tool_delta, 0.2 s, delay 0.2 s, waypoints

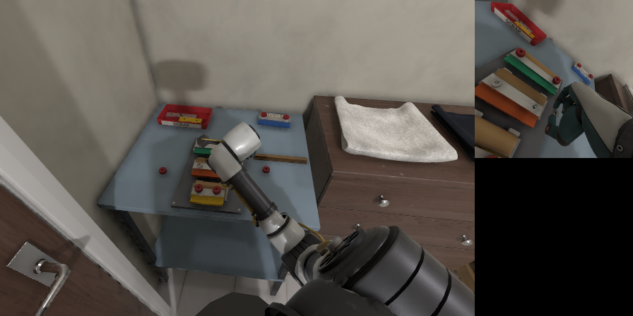R 14 548 506, 0 100 0, 11 0 99, 7, tips 18 31 107, 18 60 108, 7 46 63, -10 42 56, -22 42 51. Base. Head -39 44. Camera 611, 1 72 70, 100 -2 0

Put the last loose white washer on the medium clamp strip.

R537502503500499500493t500505497i501494497m500499501r500500501l501499501 B500500500 E505502
